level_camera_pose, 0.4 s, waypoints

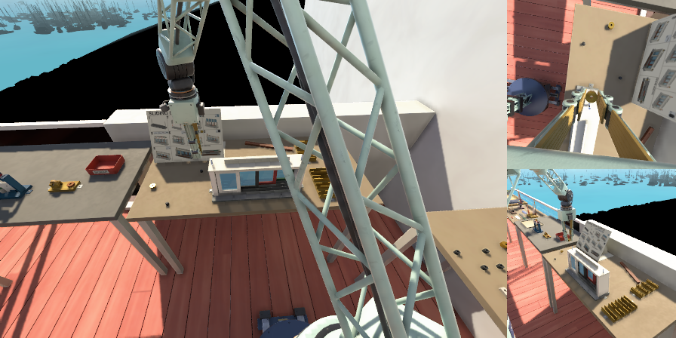R -239 511 648, -1 100 1, -10 -1 100, 28. Base. Camera 783, 0 69 72, 100 0 0
R440628412499600501490499600028 B500500500

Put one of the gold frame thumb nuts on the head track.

R448630413500600500478500598000
